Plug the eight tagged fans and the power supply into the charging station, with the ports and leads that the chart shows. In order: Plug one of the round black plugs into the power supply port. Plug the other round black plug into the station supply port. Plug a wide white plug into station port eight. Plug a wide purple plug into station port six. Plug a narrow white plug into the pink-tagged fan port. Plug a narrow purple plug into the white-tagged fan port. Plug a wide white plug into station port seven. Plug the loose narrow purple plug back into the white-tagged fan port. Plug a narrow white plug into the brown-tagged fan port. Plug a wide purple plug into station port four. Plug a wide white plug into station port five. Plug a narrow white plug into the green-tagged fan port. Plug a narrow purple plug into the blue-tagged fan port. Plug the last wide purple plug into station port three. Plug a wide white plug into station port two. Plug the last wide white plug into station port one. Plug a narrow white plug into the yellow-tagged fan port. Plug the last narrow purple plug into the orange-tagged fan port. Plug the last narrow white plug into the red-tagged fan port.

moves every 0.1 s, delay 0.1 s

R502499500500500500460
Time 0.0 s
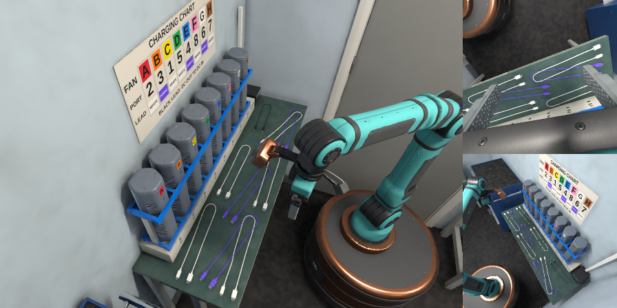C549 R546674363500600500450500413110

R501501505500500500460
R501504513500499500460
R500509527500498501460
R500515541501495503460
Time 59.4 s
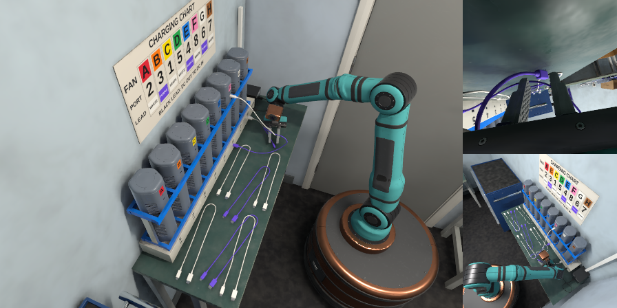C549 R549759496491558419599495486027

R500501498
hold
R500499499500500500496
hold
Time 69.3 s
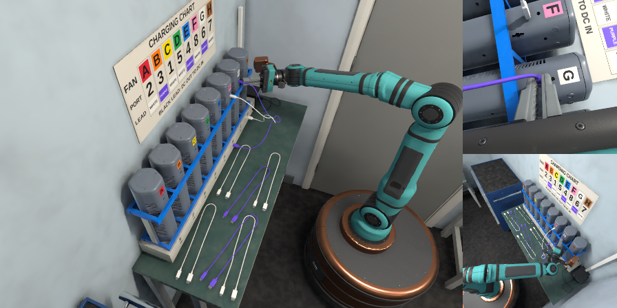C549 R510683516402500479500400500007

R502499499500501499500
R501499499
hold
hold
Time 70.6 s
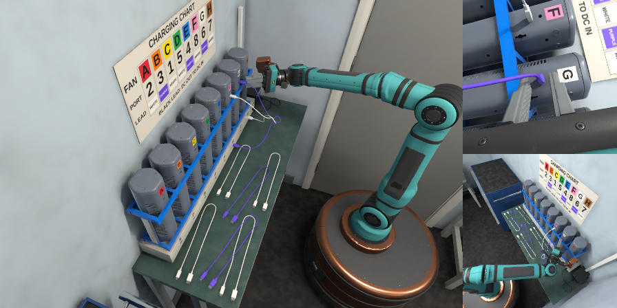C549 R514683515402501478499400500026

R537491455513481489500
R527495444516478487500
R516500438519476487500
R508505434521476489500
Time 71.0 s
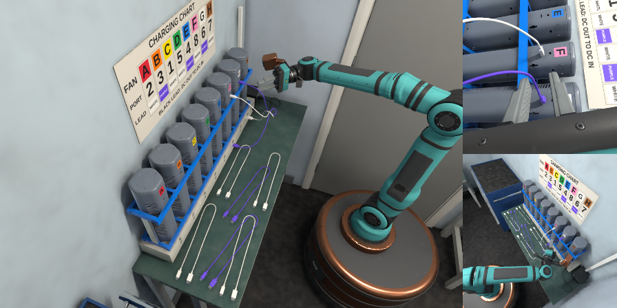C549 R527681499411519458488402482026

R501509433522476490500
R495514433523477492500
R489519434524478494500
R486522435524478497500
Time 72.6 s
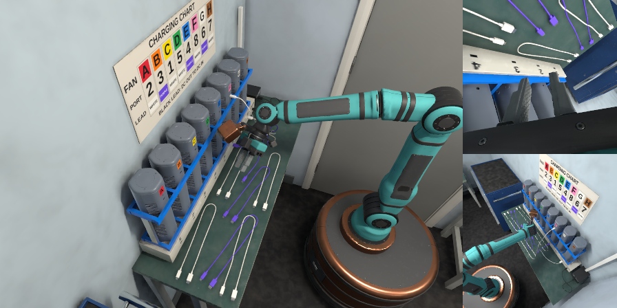C549 R504723426455570445559476422026

R484547500501473517500
R487546506499474515500
R491543509498477512500
R494537509498481508500
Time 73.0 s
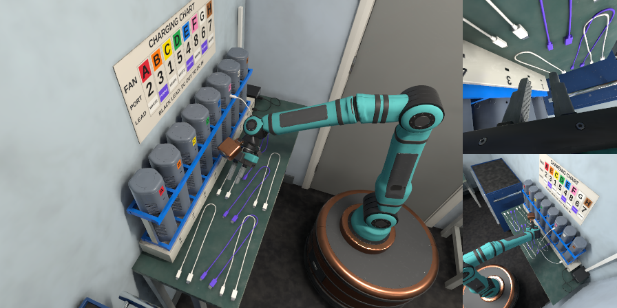C549 R498740425461563433584494446026

R497529505498488505500
R498521502499493502500
R500511499499497501500
hold
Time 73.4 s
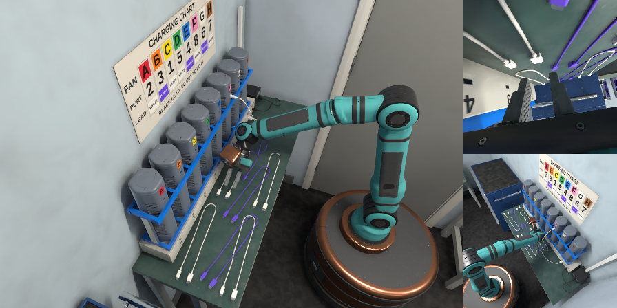C549 R496753428469559425592500462026

R501499500
hold
hold
hold
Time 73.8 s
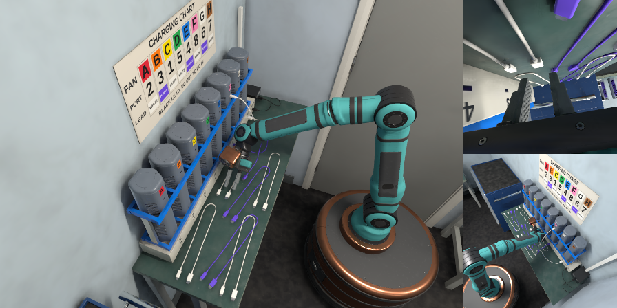C549 R496753428469559425593500463026

hold
hold
R501498501
hold
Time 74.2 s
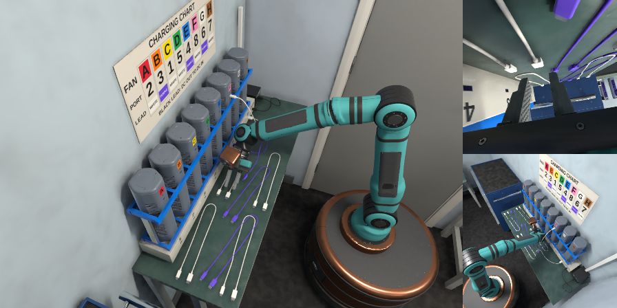C549 R496753428469559425593500462026

hold
hold
hold
hold
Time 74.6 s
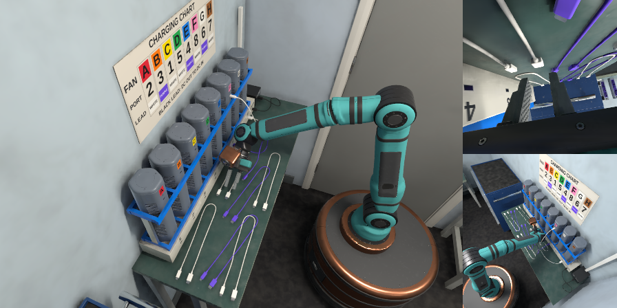C549 R496753428469559425593500462026

hold
R505496504503502499496
R510493510507504497500
R517490518514506494500
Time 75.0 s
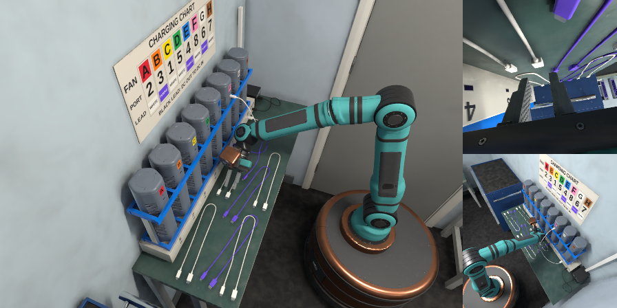C549 R496753428469560426592500461022

R523490525518508491500
R527493530522510489500
R529497533524512487500
R527502532523511487500
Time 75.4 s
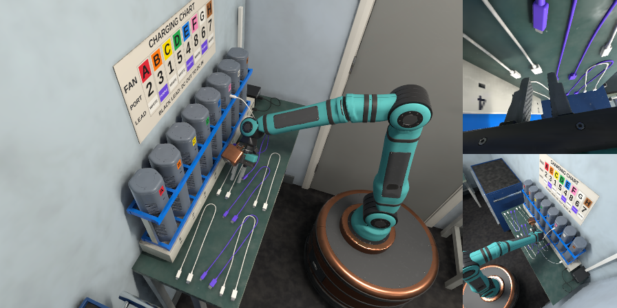C549 R504750437470578444588500452022

R524506528520510488500
R518507521514507491500
R513505514510505494500
R507502508
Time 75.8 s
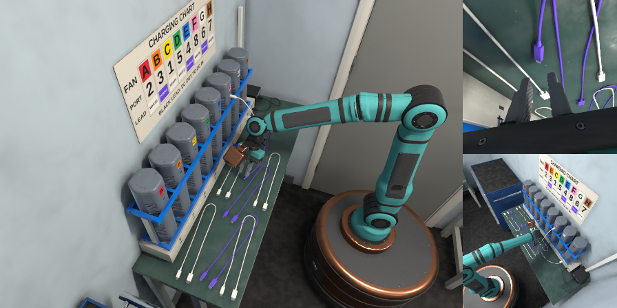C549 R512752446477591466582500442022

R504500503503501499500
hold
R501499500
hold
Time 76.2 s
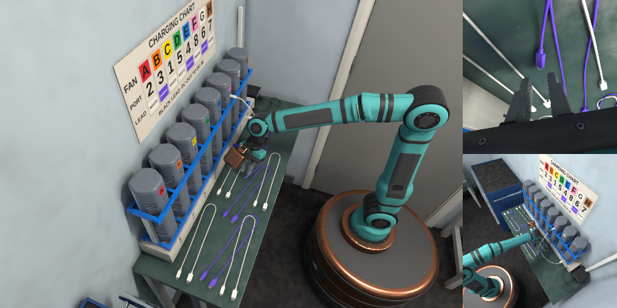C549 R513753448478593470581500441022

hold
hold
hold
hold
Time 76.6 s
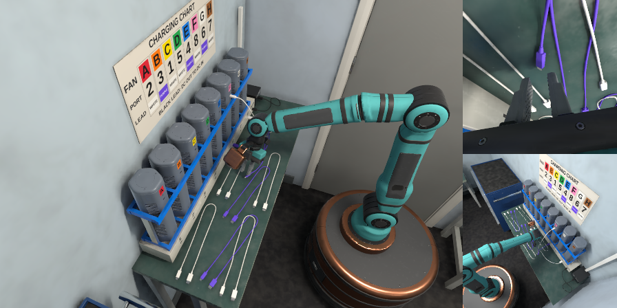C549 R513753448478593470581500441022

hold
R503502501500507500500
R506506502500514500500
R508510503500519500500
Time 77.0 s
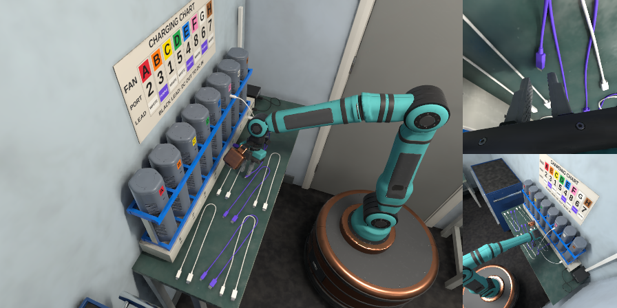C549 R513754448477593471578500438022

R507513503500519500500
R505514502500514500500
R503512501500508500500
R502509500
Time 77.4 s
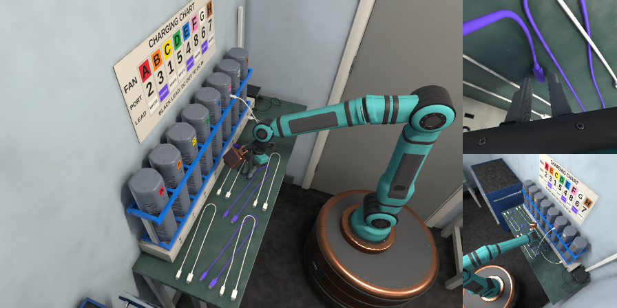C549 R515758449472593476564500423022

R501506500
hold
hold
R501499500
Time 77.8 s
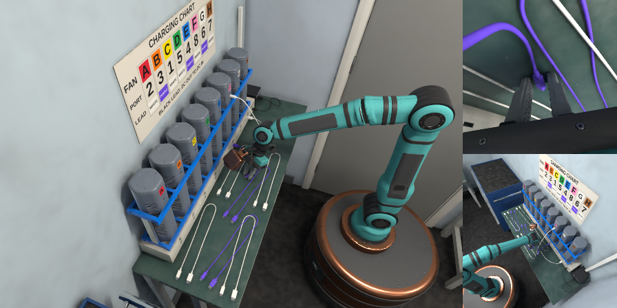C549 R515761449471593477563500422022

R501499500500500500496
hold
R501499500500500500482
hold
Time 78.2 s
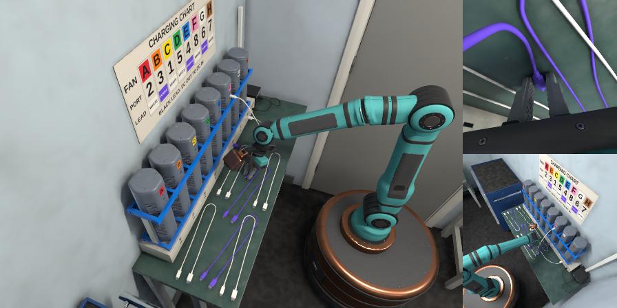C549 R515761449471593477563500422013

hold
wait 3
R501499500500500500514
R501499500500500500509
hold
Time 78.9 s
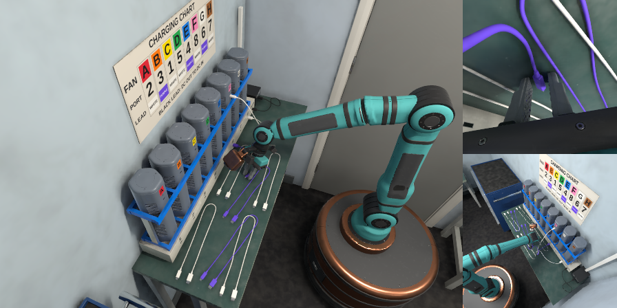C549 R515761449471593477563500422024

hold
R501497500
R501492500
R501486500
R501481500500500501500
